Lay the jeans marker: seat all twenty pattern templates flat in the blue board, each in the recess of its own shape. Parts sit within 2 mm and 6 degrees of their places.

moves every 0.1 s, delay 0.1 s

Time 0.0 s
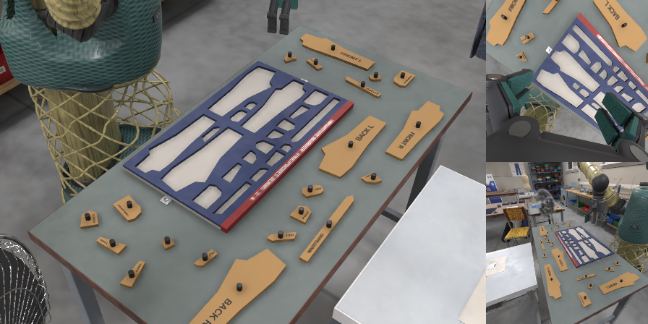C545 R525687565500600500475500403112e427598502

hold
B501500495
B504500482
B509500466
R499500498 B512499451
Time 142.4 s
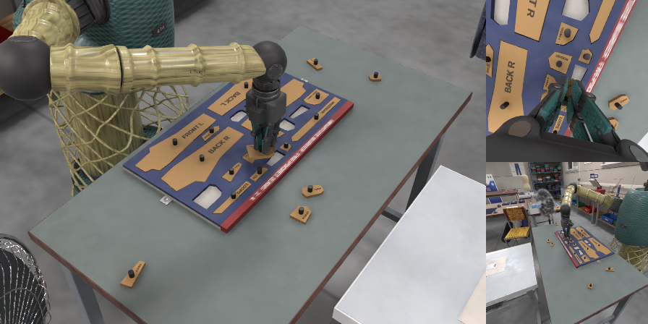C545 R510731498501600500585500447011e401648461

R452500460499468501500e441520490
R453500462500468501500e443519494
R457502466500472501500e450519497
R464505471499476501500e459518499
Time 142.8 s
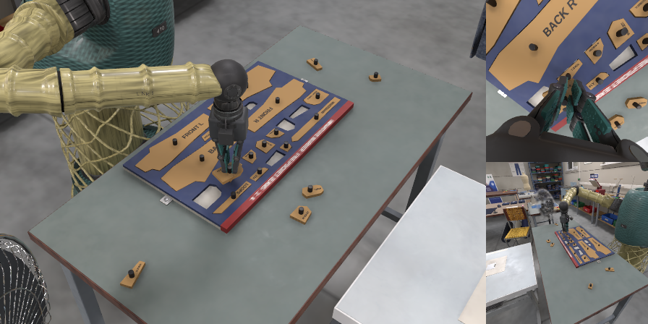C545 R489731481501600501600499491011e375657456

R474510478499482501500e472514500
R483513485499488501500e483511500
R491513493e491509499
R497510498
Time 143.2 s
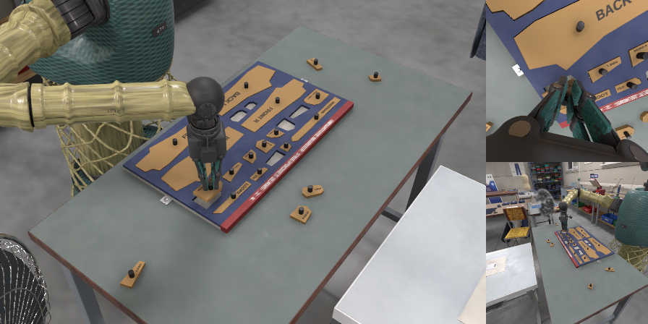C545 R479736473500600500599500515011e361663456

R500505500
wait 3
R500500501
hold
R501500502
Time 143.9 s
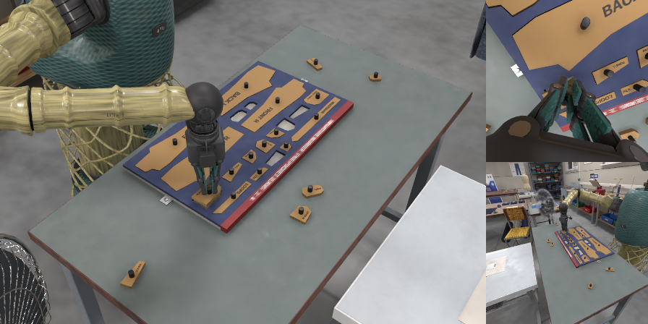C545 R478738473500600500599500515011e360665456

hold
hold
hold
R499501501
R499502501
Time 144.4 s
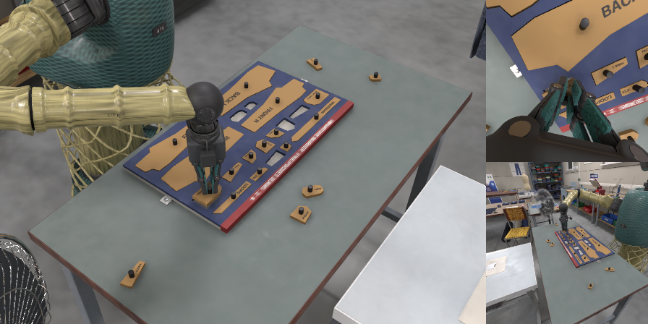C545 R478738473500600500599500515011e361665456

R500502501
R500502501
R500502501
R500502500
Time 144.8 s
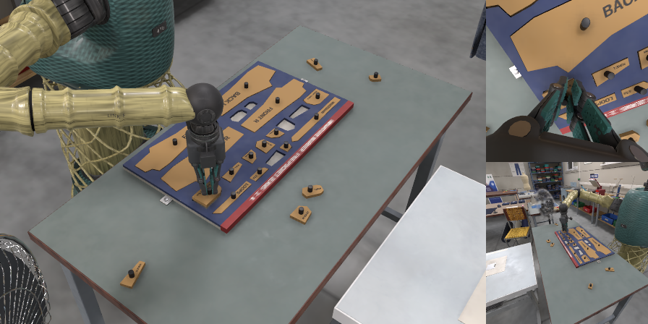C545 R478739473500600500599500515011e361665456

R501503500
R501505501
R500505501
R500504501
